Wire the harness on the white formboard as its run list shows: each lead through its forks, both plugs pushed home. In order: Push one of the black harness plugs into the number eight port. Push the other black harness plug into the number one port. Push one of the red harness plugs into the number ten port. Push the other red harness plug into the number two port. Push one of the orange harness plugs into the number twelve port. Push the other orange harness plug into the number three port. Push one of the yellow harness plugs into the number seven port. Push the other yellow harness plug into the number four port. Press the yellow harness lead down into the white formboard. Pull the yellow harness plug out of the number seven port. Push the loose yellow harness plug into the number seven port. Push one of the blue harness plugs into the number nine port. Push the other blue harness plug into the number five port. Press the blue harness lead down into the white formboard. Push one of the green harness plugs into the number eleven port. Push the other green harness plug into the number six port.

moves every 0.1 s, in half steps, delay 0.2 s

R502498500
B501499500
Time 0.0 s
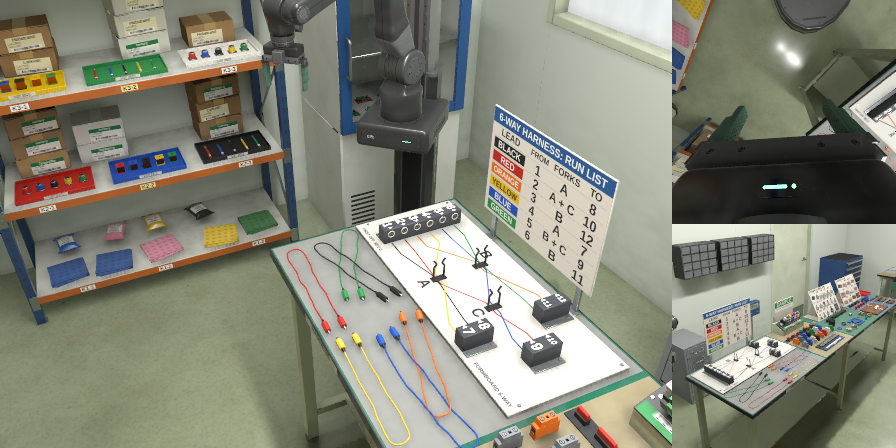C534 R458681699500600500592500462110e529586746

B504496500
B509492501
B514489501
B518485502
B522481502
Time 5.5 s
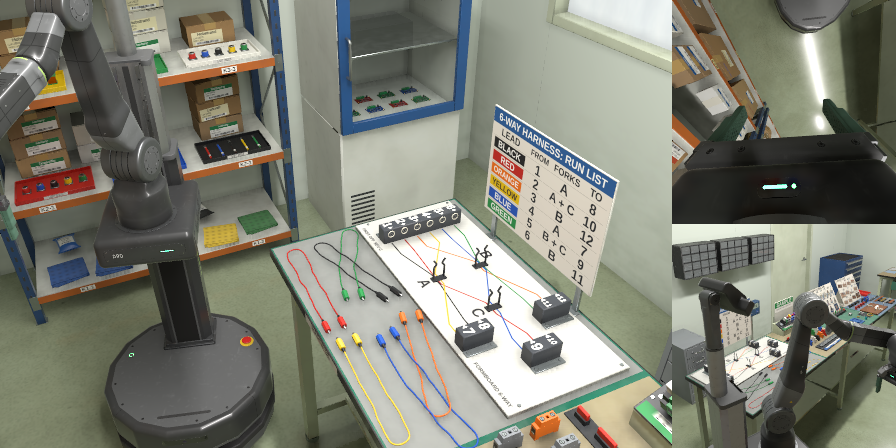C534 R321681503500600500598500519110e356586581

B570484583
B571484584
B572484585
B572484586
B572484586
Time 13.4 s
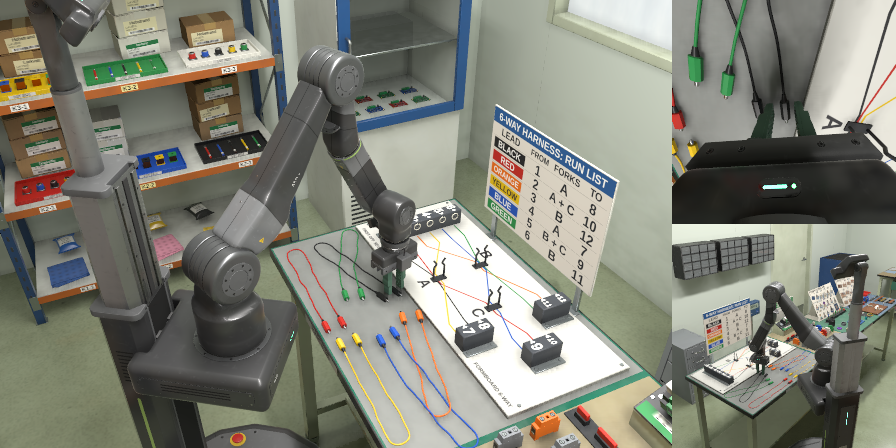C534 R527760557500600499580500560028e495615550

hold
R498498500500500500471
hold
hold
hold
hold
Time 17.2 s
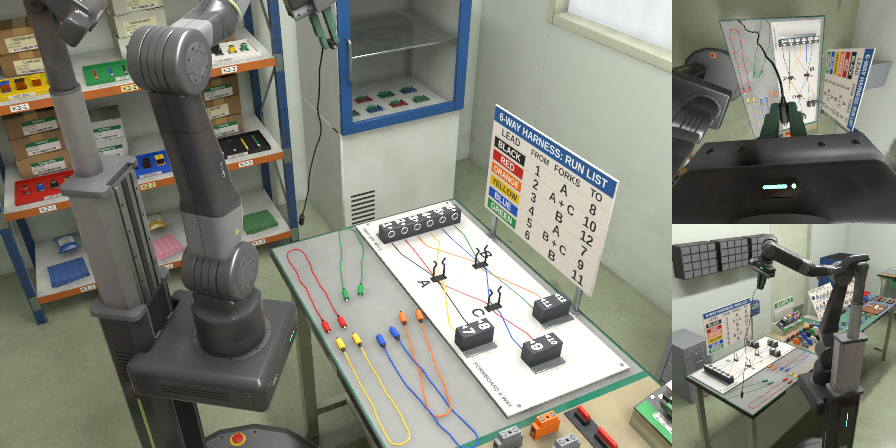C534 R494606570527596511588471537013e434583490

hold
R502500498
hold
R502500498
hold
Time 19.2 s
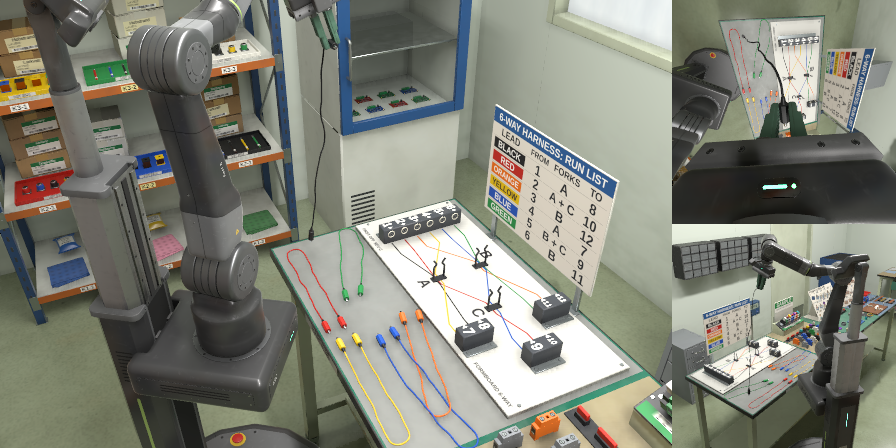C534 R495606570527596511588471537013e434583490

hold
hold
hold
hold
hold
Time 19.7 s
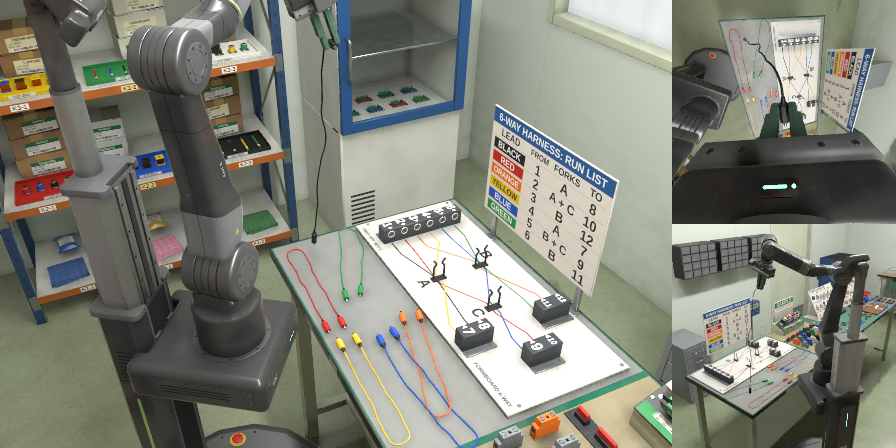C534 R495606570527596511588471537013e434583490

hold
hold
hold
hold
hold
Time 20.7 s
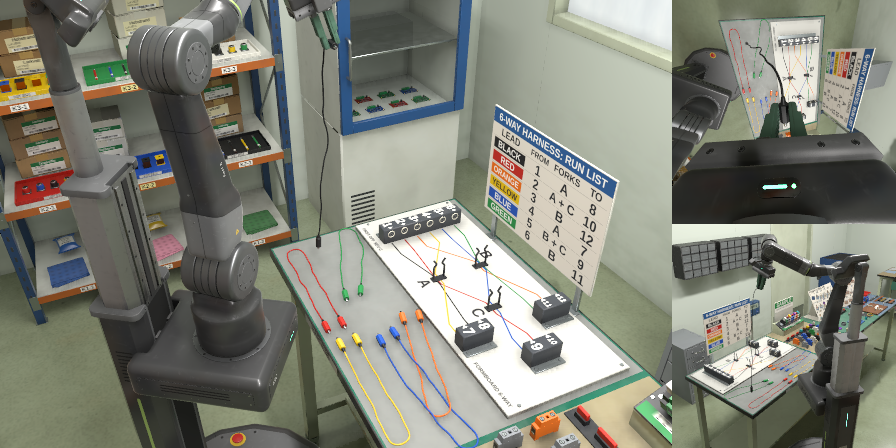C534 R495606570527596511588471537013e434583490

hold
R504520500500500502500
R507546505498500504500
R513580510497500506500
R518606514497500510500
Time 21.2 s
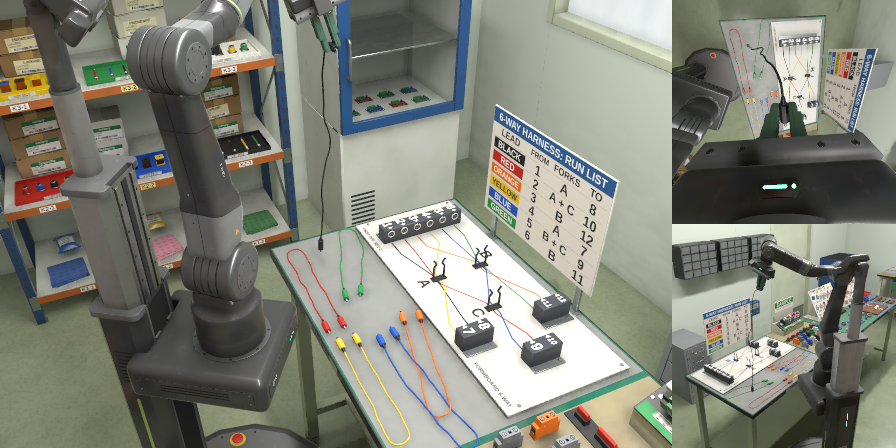C534 R495611571526596511589472537013e434583490

R522620517497500512500
R522622519495500509500
R520622519495500509500
R520622517497500512500
R520622517497500512500
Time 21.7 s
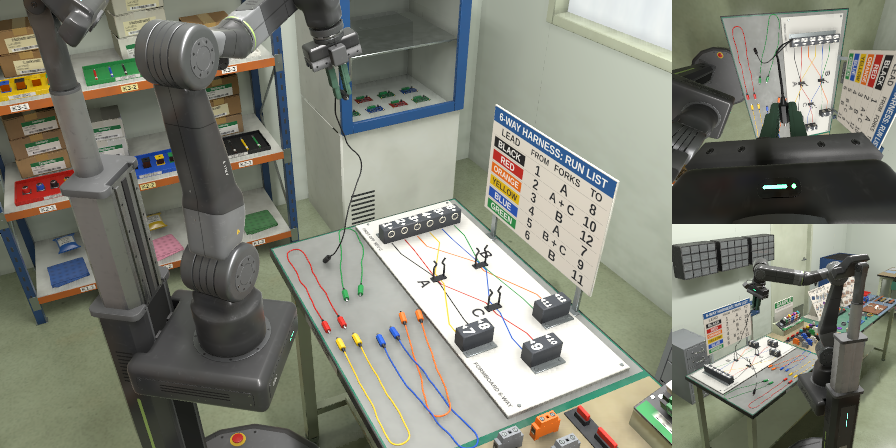C534 R501642576517598506591482538013e437582498

R524620515497500510500
R533618514497500508500
R541616513497500508500
R549614510
R555610509500500504500
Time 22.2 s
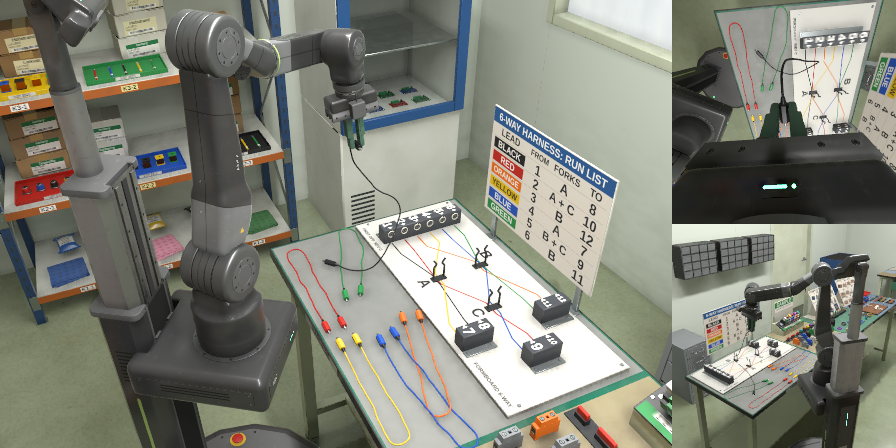C534 R509675580507600502592493538013e447584514

R558608507500500504500
R560610507498500504500
R557610509498500504500
R557610509500500504500
R560608507500500504500
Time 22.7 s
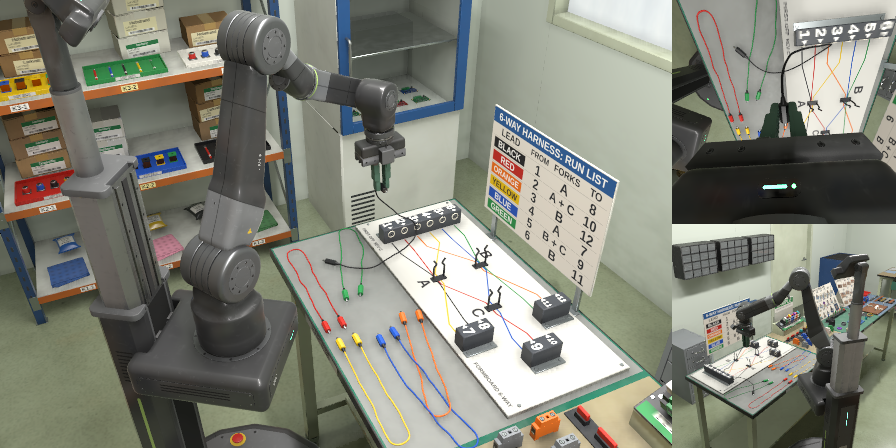C534 R524706583502600500592498538013e465593535

R566604506
R568596500
R572584491500498500500
R570560468
R567534446
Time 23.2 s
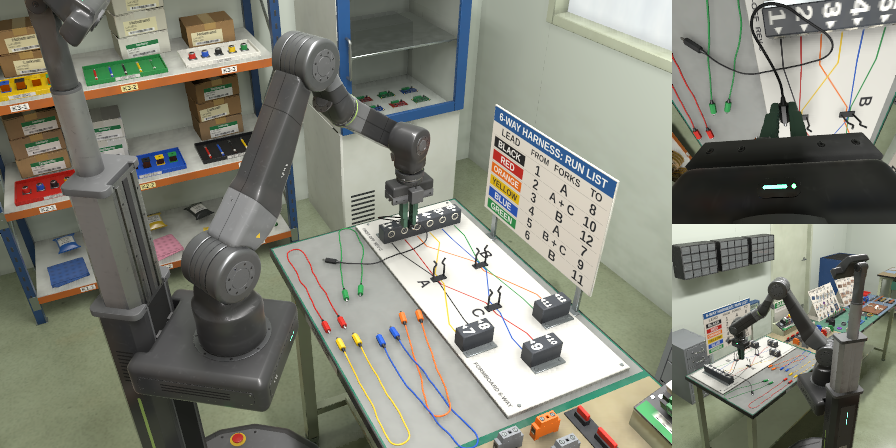C534 R542733584500600499592501539013e486609549

R555514430
R543504425
R536502424
R529504429
R521518444
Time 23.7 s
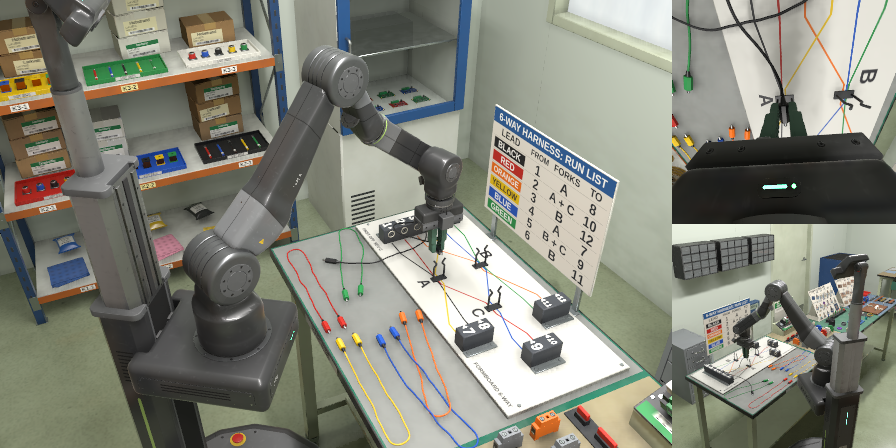C534 R557739566500600500592500539013e497613543

R513536459
R507552477
R501556488
R499546494
R498530496
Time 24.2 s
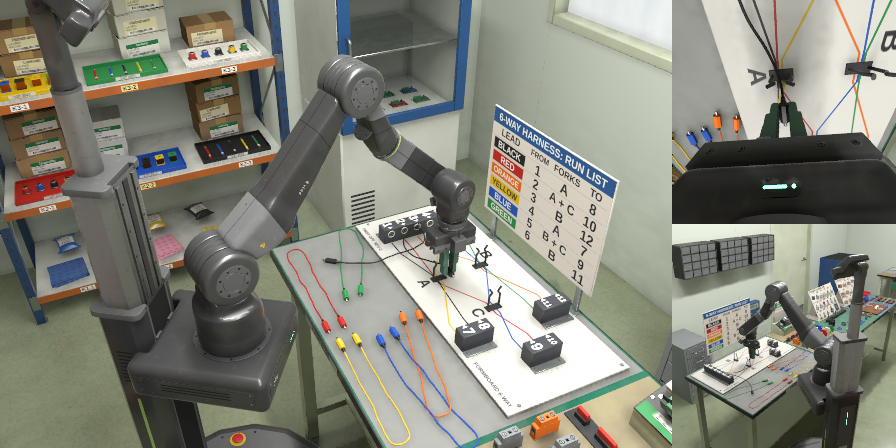C534 R561749557500600499592501539013e505618541

R498514498
hold
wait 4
R496496498
hold
hold
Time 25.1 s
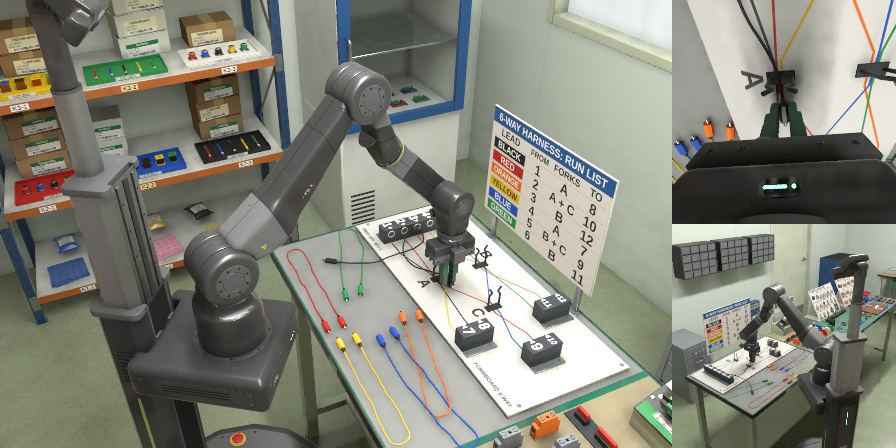C534 R561754557500600499592500539013e507621542

hold
R500498486
R504496468
R507494440
R510492421
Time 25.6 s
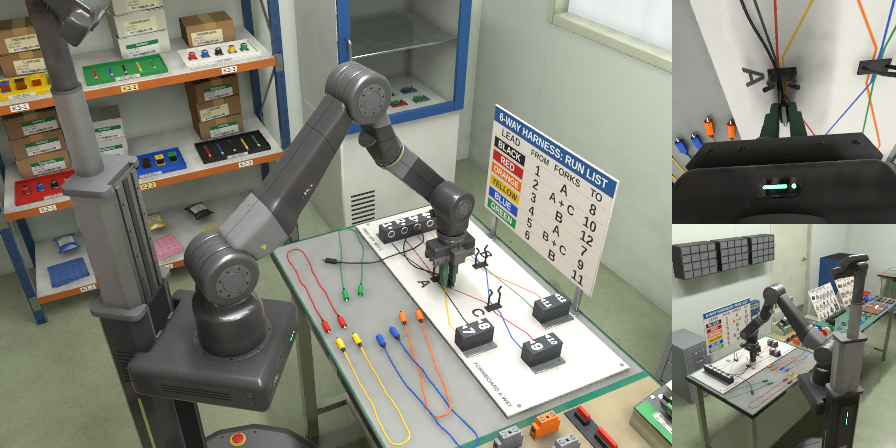C534 R561753553500600500592500539013e507620540

R513492411500502500500
R515494411
R516496419500500500500
R518496434
R516496454
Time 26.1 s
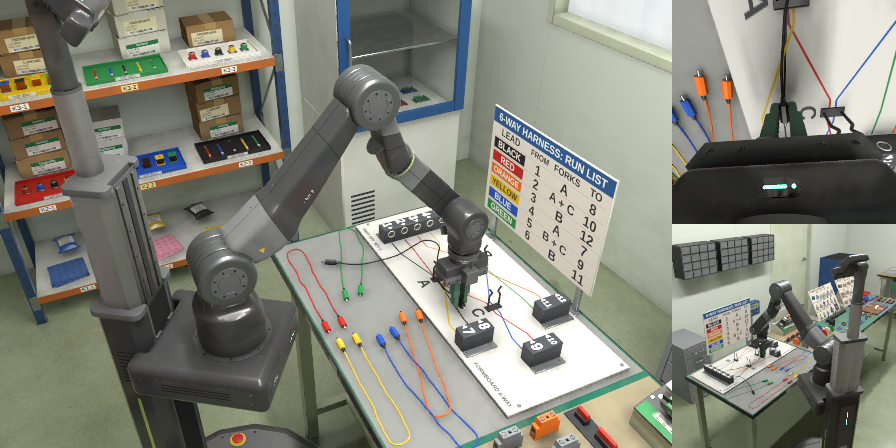C534 R565752532500600500592500538013e511618528

R508498471
R502498484
hold
hold
hold
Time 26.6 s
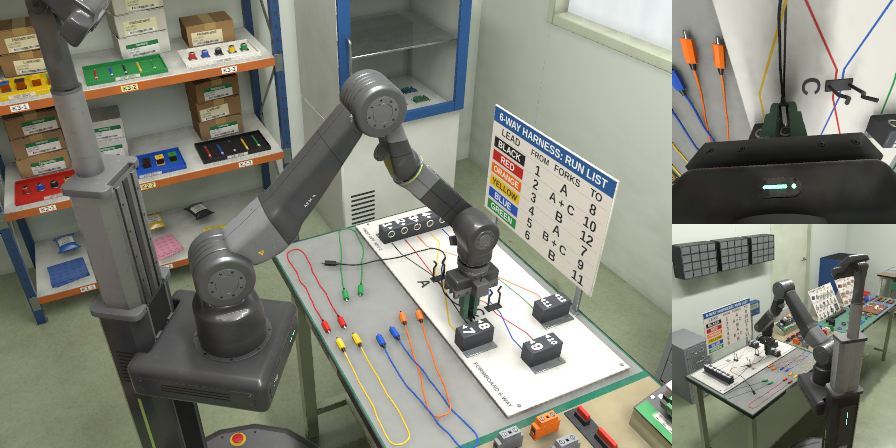C534 R568752524500600500592500538013e513618523

R500500496
R503500490
R504498484
R504498482
R506498481
R506500481
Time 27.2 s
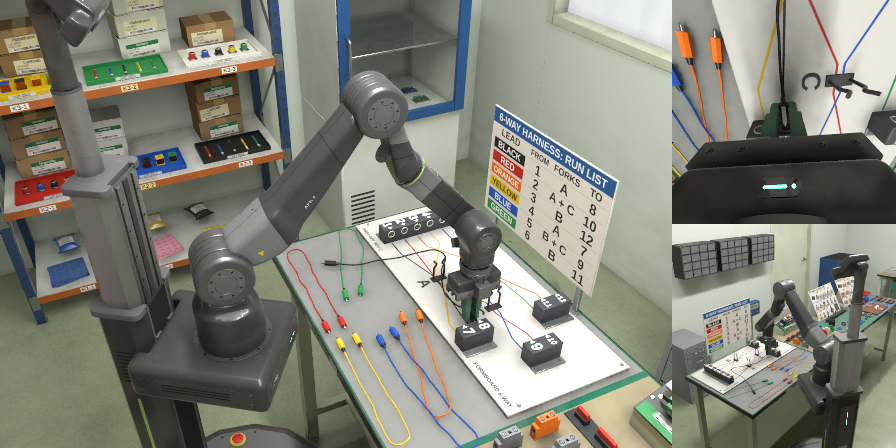C534 R569752522500600500592500538013e514618522

R507500479
R507500479
hold
hold
R500500496
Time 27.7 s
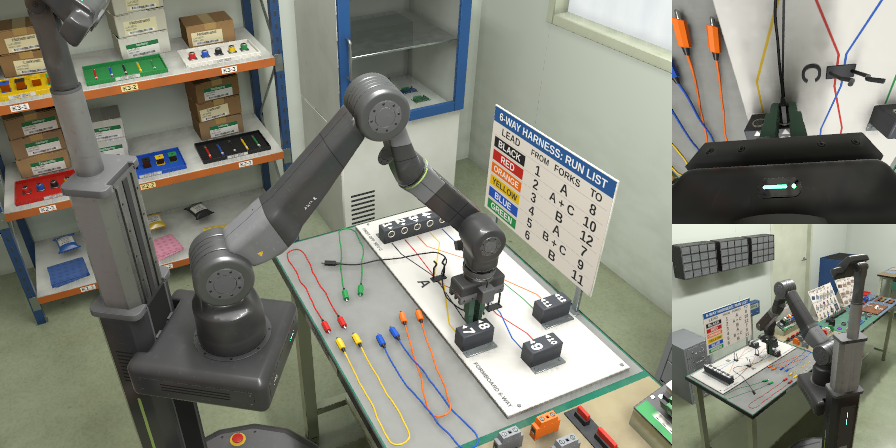C534 R570752520499600501592500539013e515619520

R498500504
hold
R496500502
hold
hold
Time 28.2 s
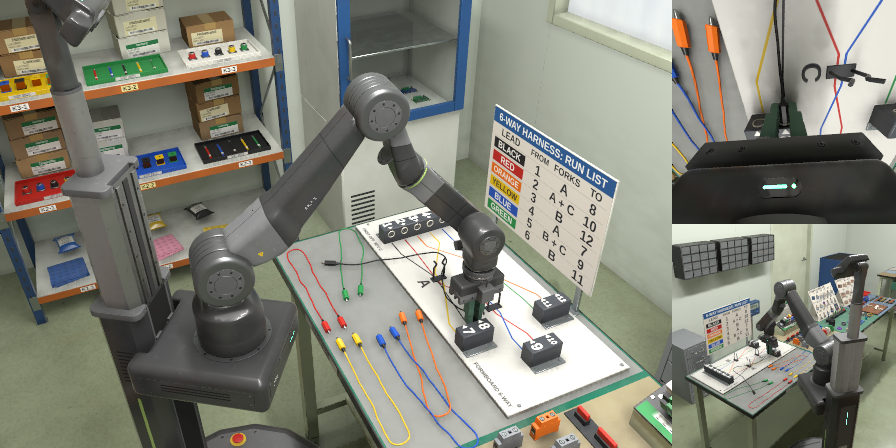C534 R570752520500600500592500538013e514618521

R498500502502500500513
hold
hold
R498500502500500500500
hold
hold
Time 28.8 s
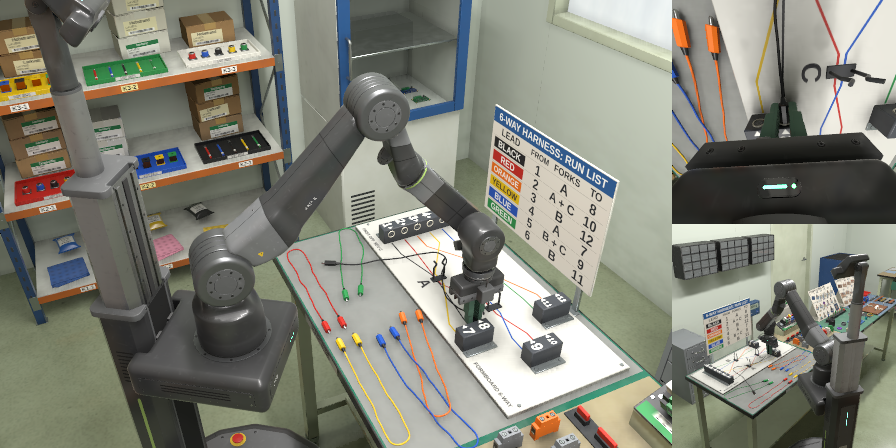C534 R570752520500600500592500538023e514619521

hold
hold
R496480500
R496460502
R491440507500492500500
R484430512500480500500
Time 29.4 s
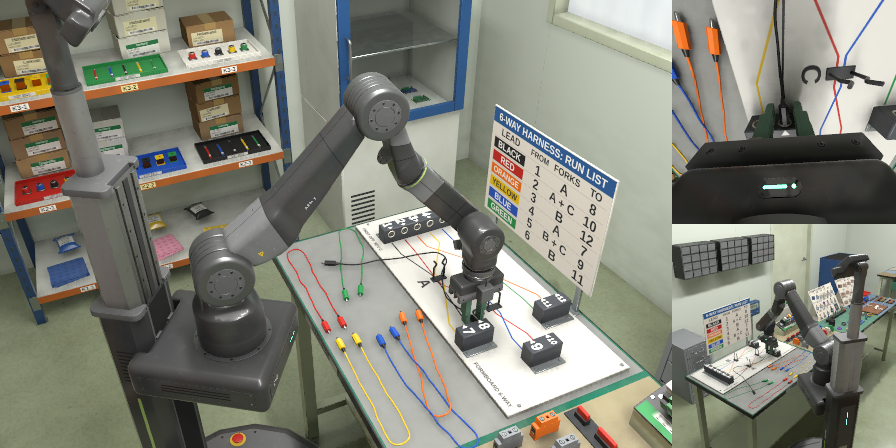C534 R569749520500600500592500539026e512616520

R471442523500458500500
R458466533500436500500
R449486540500420500500
R442498543500412500500
R440500545500410500500
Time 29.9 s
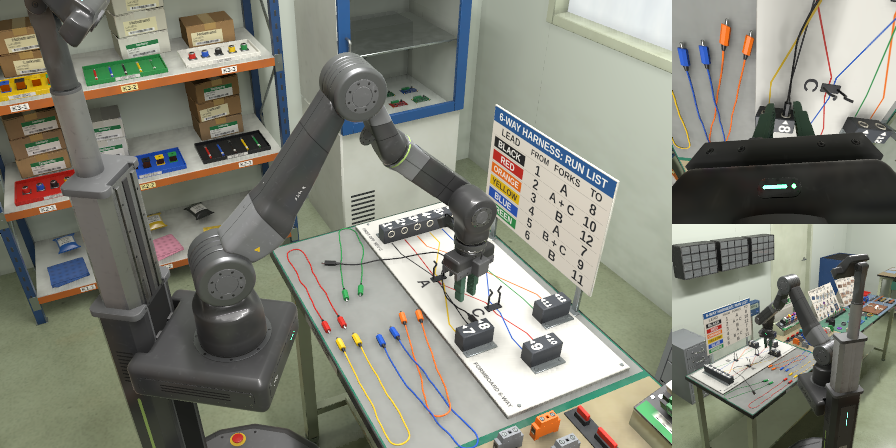C534 R562737527500600500572500570026e501607522

R440500545500408502500
R440500545500408502500
R440502545502408500503
R440500545502408500500
R440500543500408500500
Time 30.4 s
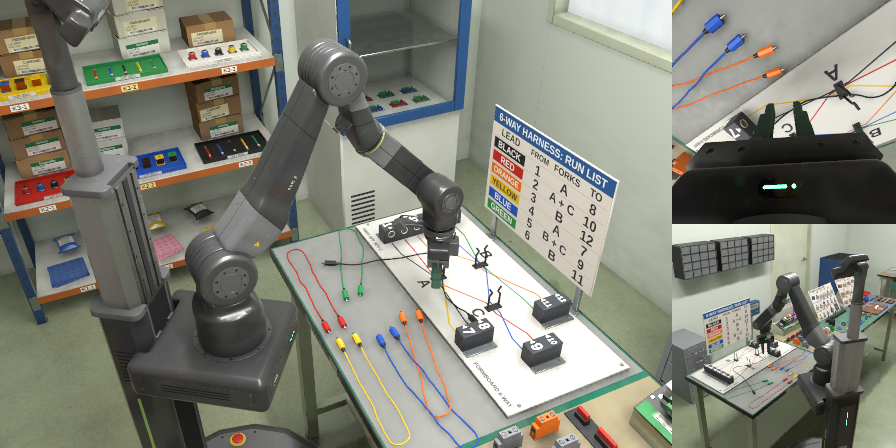C534 R547737539500600500495500600026e492603529

R440500543500408502500
R440500545500408502500
R440500545502408500500
R440502543502408500500
R442500543500408500500
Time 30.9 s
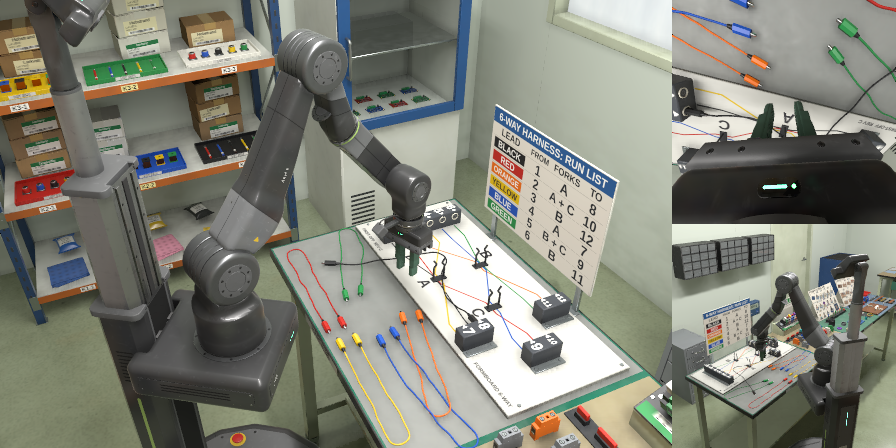C534 R531737552500600500420500561029e483600536

R442500545500408500500
R440500545500408500500
R442500543500410502500
R442500543500410502500
R442502543502408500503
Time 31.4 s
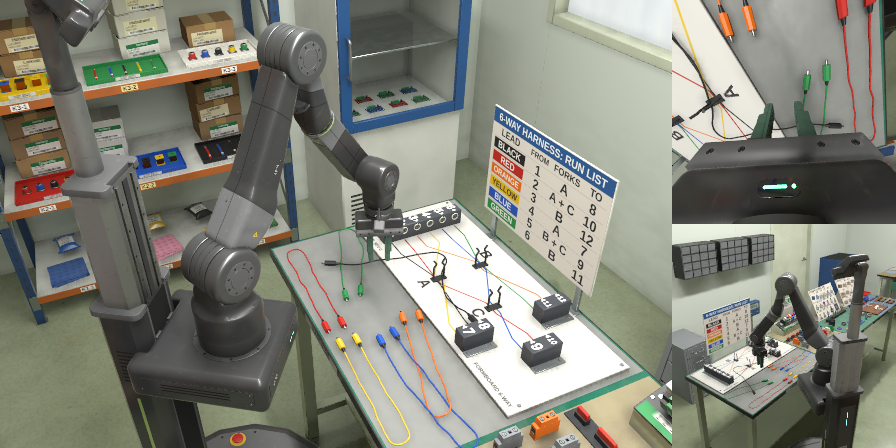C534 R515738564500600500402500479029e474599542

R440502545502408500500
R442502545500410502500
R442506543500414502500
R445512542502422500500
R447528540502442500500
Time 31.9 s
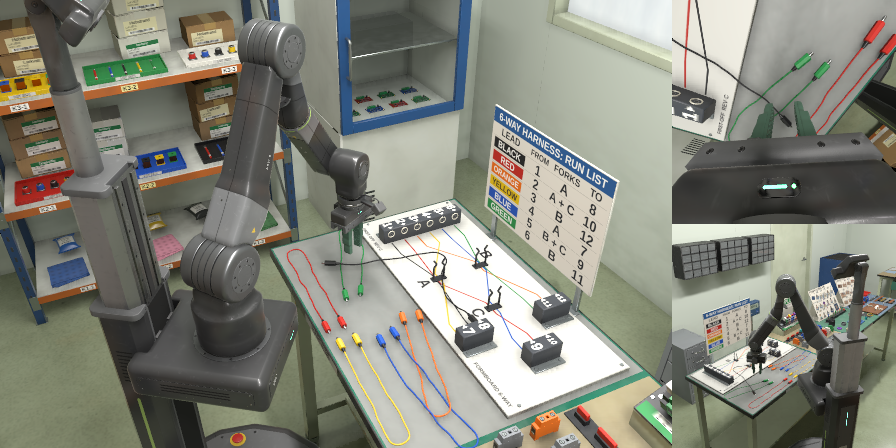C534 R500739577500600499451499413032e464599549

R453542537500466500500
R467542526500484500500
R480530516
R491514505
R496504500
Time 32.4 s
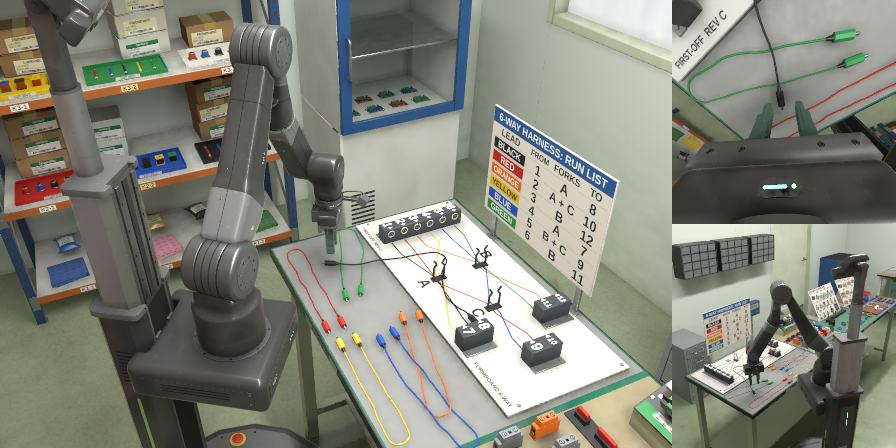C534 R488747586501600499488499401032e460605560

hold
hold
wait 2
R502500498
hold
R502500498
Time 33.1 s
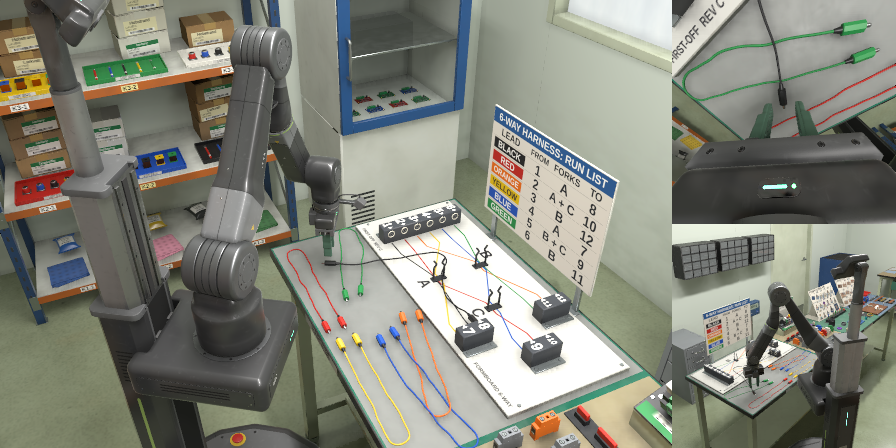C534 R487749586500600500487500401032e460605560

hold
hold
hold
R502512500500498500500
R504524500500496500500
R504538500500496500500
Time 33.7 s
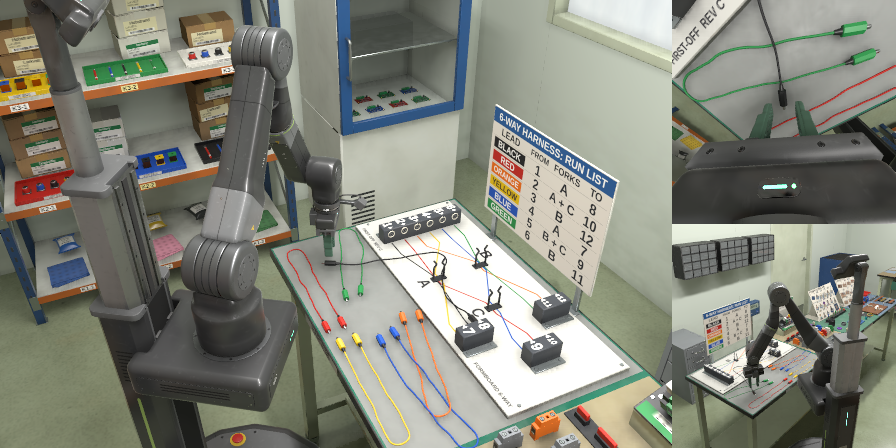C534 R488749587500600500487500401032e461606561

R504544500502496500500
R502540500
R500526498
R498512498
hold
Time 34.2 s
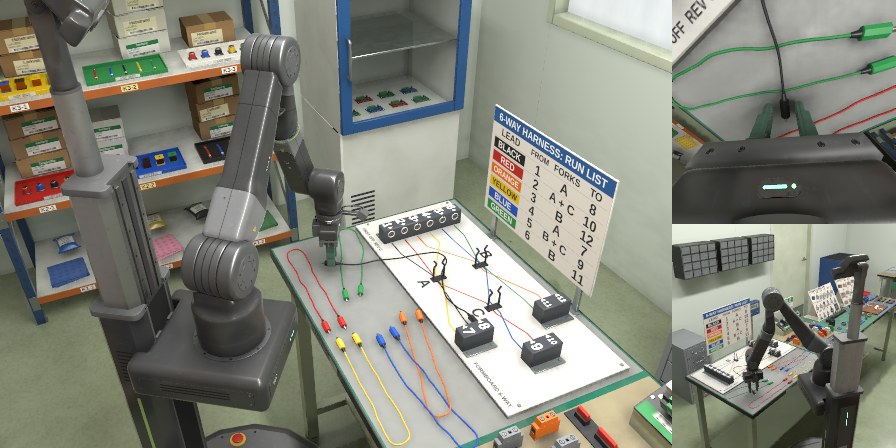C534 R489759587500600500490500400032e464613569

R500500498
R500500498500500500468
hold
hold
R500498498
hold
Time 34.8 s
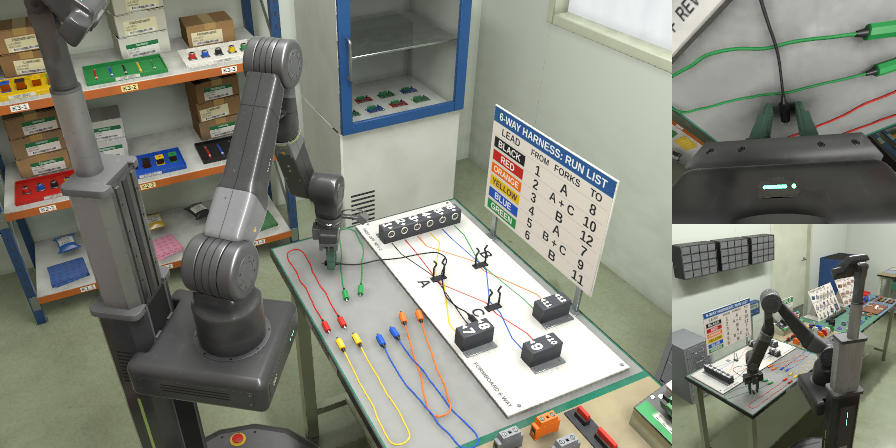C534 R489760587500600500490500400017e464614569

hold
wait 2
R506484499
R514470500500506500500
R532456504500522500500
R551450508500540500500
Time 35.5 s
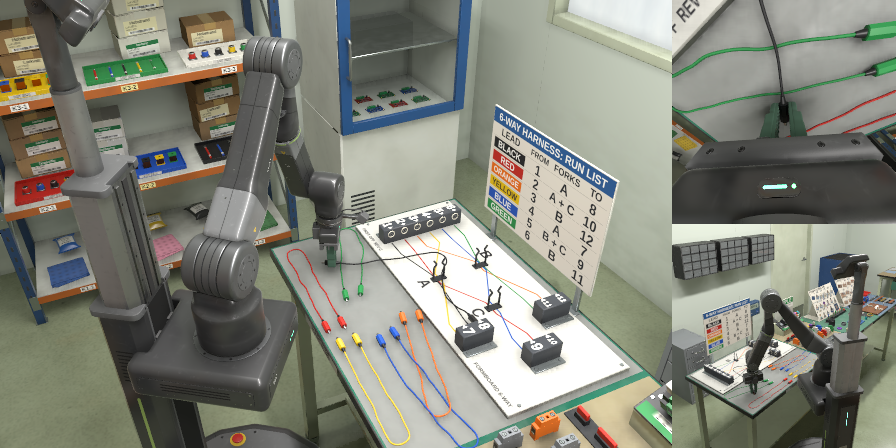C534 R490758587500600500490500401013e464612567

R571454515500556500500
R582466518500570500500
R586476519500576500500
R589484515500576500500
R589490511500572500500
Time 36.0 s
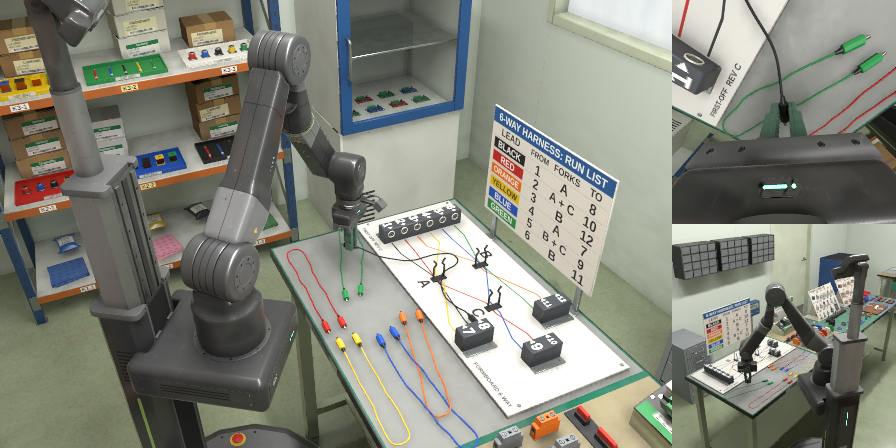C534 R506747591500600500445500417013e472609560

R587496511500564500500
R577500513500546498500
R565506516500528498500
R541516513500514500500
R521524509500504500500
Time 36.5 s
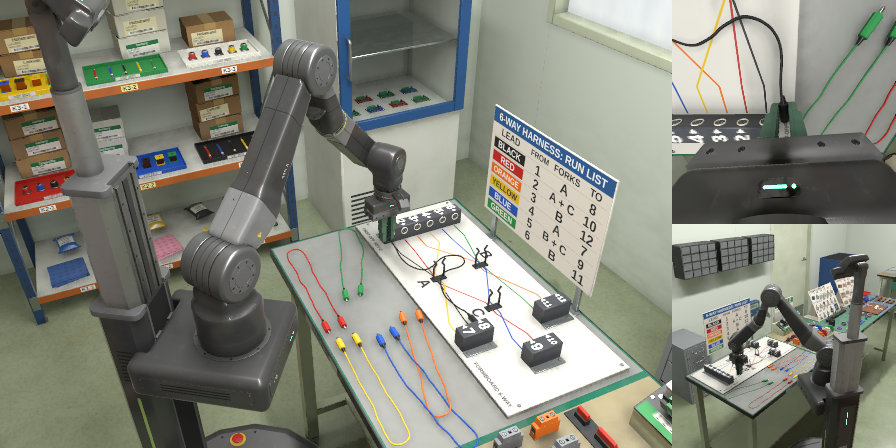C534 R529746595500600500409500458013e484615560

R507522505
R500516502
R498508500
hold
hold
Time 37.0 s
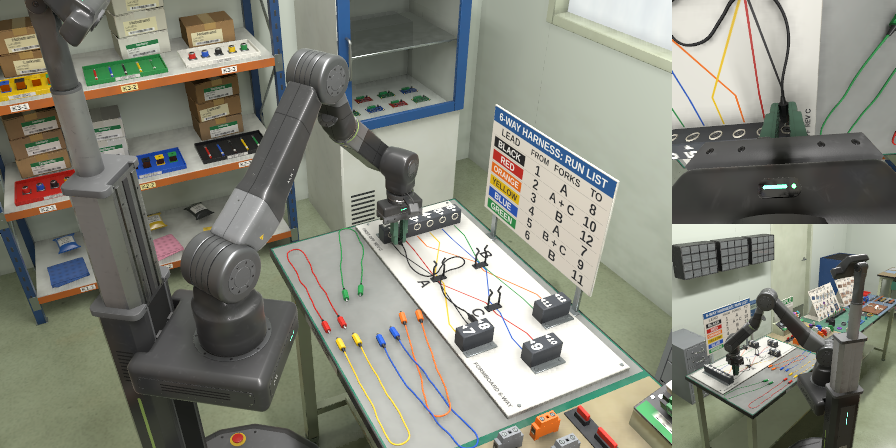C534 R533751597500600500408499462013e487620563

hold
hold
hold
R496498500
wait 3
R498498502
R495498507
R492498513
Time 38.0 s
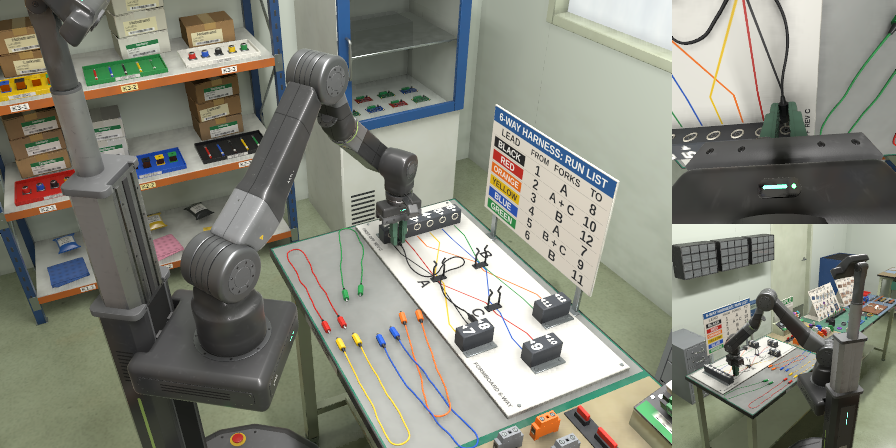C534 R533751597500600500408500462013e487620563

R492498515500500498500
R492500515
R492498517
R492498519
R492498519
